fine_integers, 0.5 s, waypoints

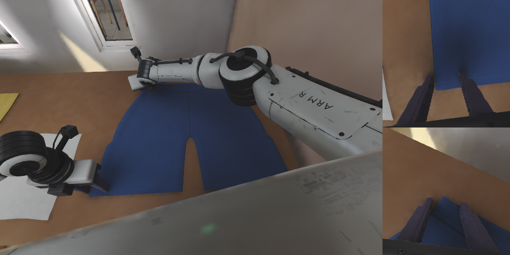R 723 35 165, 65 11 -75, 17 -99 0, 52. L 319 234 161, 0 0 -100, -18 -98 0, 47. Base. Head -14 57. Camera 137 -17 678, 53 -13 -84, -25 -97 0
72302,3483,16516,-28756,-2458,-10772,5172,31908,23418,16113,-31255,2791,6,4676,0,0,0,-2490,9985

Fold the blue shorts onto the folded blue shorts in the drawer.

72449,3556,16310,-28757,-2461,-10771,5173,31902,23381,15686,-31257,2790,1,4575,1,-1,3,-2483,9985
